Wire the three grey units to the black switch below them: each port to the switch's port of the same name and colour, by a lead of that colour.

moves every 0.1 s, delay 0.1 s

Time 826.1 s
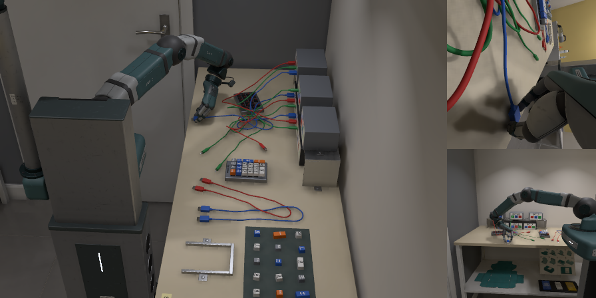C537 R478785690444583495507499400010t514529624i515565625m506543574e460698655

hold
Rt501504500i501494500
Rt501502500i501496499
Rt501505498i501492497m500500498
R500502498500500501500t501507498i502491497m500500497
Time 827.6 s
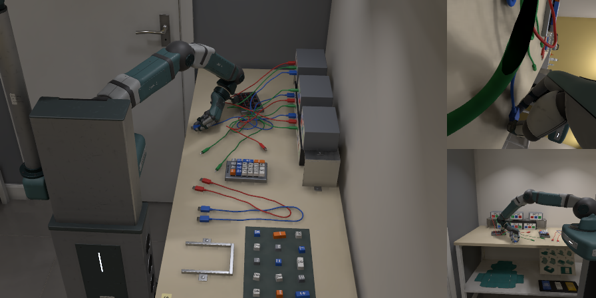C537 R479786675423563489513499401007t514529625i516560625m506544566e467700650

Rt502514497i501492498m500501498
Rt503520493i502485494
R499500499t504525490i504479491
R500493497i504478491
R501485495m500500499
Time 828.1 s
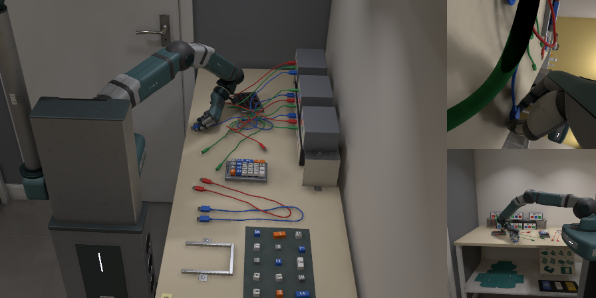C537 R478785675423563489513499401006t515532624i516561625m506545564e467700651

R502479494500501500500t503520493i503481493
R502479494500501500500t502513496i502487496
R501487497t502510497i501490497
R500495499
Rt502511497
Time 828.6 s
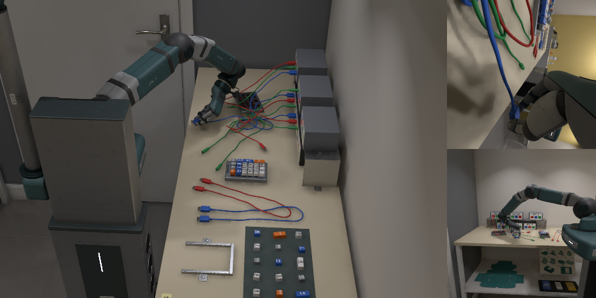C537 R479777673423563491512500401006t515532624i515561626m506545563e467692648

hold
R500499500501500500500
R501497502506498501500
R502494503512495503500
R503490505518491504500
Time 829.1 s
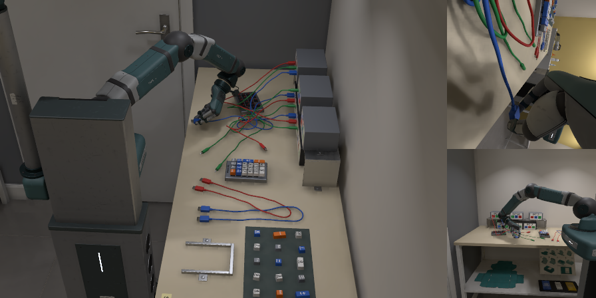C537 R479776673422563492514505401007t515531624i515561626m506545563e466691648

R504487507523487504500
R505485509527484504500t501512496i502488496
R506484510527482503500t501511497i502489497
R507484512527480502500
R509484514526478501500t501514496i502487496
